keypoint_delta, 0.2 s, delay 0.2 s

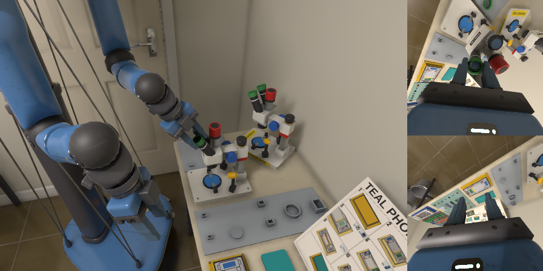R -106 502 310, 32 95 -5, 14 0 99, 44. L -25 541 615, 51 86 9, 63 -44 63, 33. Base. Camera 801, -1 65 76, 100 1 0

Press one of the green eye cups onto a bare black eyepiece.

R501500500 L497495500478515481520485522 B500500500
